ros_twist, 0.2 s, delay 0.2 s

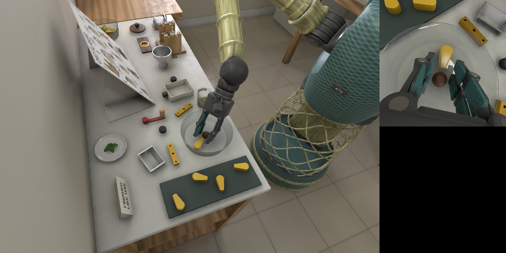R 791 -186 875, 54 15 -83, 27 -96 1, 37. Base. Camera 1090 70 1483, -38 -43 -82, -78 63 3

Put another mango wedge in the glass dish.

twist: {linear: {x: 0.044, y: 0.023, z: 0.170}, angular: {x: 0.00, y: 0.00, z: 0.18}}
gripper: {position: 0.037}
cmd_vel: {linear: {x: 0.000, y: 0.000}, angular: {z: 0.00}}
